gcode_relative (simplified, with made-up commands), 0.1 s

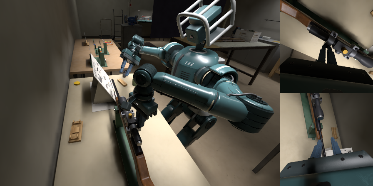R 448 -64 296, 51 51 -69, 81 -2 59, 30. L 467 273 235, 1 0 -100, 31 -95 1, 7. Base. Camera 622 625 629, -31 -77 -55, -94 33 7

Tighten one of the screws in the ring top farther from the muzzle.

T2 G91 G1 X-0.2 Y1.7 Z-0.1 A-0.1 B0.0 C-11.1 S0.4
